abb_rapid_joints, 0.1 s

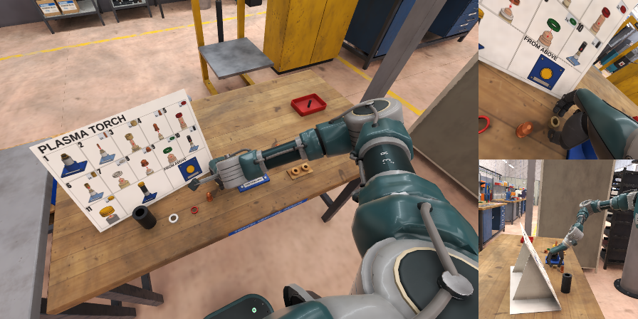R joints 71 47 -109 110 23 -59 92, 506 -124 20, 0 0 -100, 100 0 0, 32, tips 14 23 125, 24 70 125, 6 70 125, -10 40 66, -21 39 60. Torso joints 765. Base. Head -24 53. Camera 122 -34 658, 55 -24 -80, -40 -92 0
MoveAbsJ [71.4,47.1,-109.4,110.5,22.6,-59.3,92.0], vmax, fine, tool0;
g_MoveTo 32.5;
Set_thumb [14.4,22.7,124.8];
Set_index [23.6,70.2,125.3];
Set_middle [6.4,70.2,125.4];
Set_ring [-9.7,39.9,65.9];
Set_little [-21.1,39.3,59.7];
Set_torso [764.9];
Set_base [0.0,0.0,0.0];
Set_head [-23.7,52.6];

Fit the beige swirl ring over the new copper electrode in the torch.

MoveAbsJ [71.0,46.8,-109.4,110.0,22.2,-59.1,92.2], vmax, fine, tool0;
g_MoveTo 32.4;
Set_thumb [14.6,22.8,124.8];
Set_index [23.2,69.8,126.0];
Set_middle [6.4,70.0,125.5];
Set_ring [-9.8,40.1,65.1];
Set_little [-21.7,39.2,59.1];
Set_base [0.1,-0.1,0.0];
